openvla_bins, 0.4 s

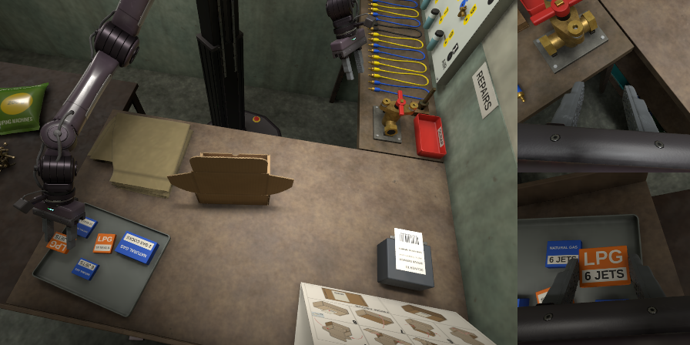R -526 179 771, -22 91 35, -95 -28 12, 55. L 319 -330 962, 38 80 47, -76 56 -33, 44. Base. Camera 857, 3 -48 -87

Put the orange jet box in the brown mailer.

163 87 109 129 126 124 123 128 128 128 128 128 128 102 128 128 128
